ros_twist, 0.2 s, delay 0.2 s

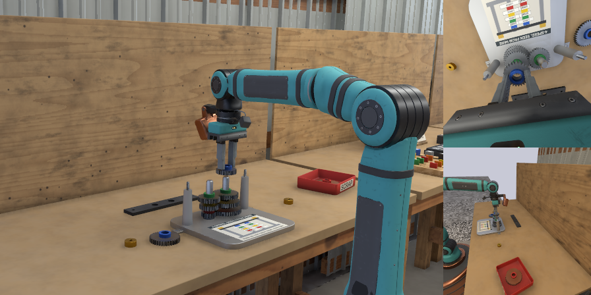R 581 -123 161, 0 0 -100, 4 100 0, 30. Camera -459 1051 525, 66 -73 -20, -74 -67 3

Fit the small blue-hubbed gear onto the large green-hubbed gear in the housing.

twist: {linear: {x: 0.001, y: -0.003, z: -0.051}, angular: {x: 0.00, y: 0.00, z: 0.00}}
gripper: {position: 0.000}
